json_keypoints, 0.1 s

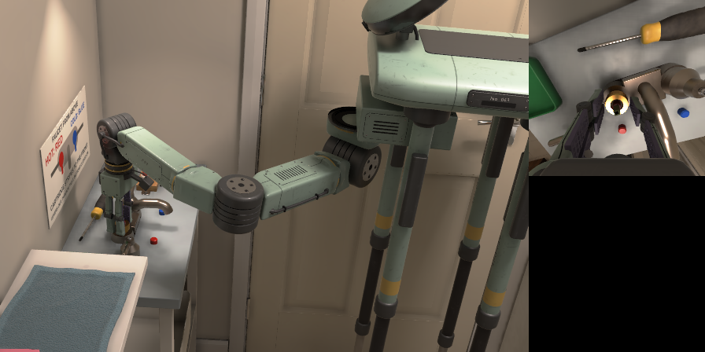R 759 84 47, 0 0 -100, -24 -97 0, 42. Camera 331 1394 954, 6 -87 -49, -99 -10 6
{"arm": {"points": [759.3, 84.7, 167.2, 766.9, 114.6, 47.2, 751.8, 54.3, 47.3]}}

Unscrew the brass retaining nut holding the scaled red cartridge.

{"arm": {"points": [759.3, 84.7, 167.2, 766.9, 114.6, 47.1, 751.6, 54.3, 47.2]}}
